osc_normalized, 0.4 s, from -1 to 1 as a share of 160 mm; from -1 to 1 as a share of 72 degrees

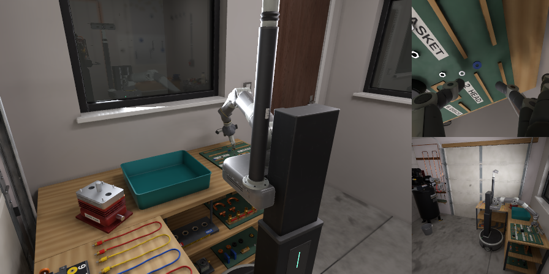R 789 -294 69, 8 -31 -95, 93 -31 19, 66, tips 0 -46 173, 30 125 157, 0 43 175, -30 119 162. Base. Camera -620 625 753, 84 -41 -35, -44 -90 0

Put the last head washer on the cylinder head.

[-0.108, 0.030, 0.020, 0.117, 0.002, -0.303, 0.55, 0.000, 0.054, -0.056, 0.000, 0.000, 0.000, 0.000, -0.094, -0.037, 0.000, 0.000, 0.000, 0.000, 0.000, 0.000]
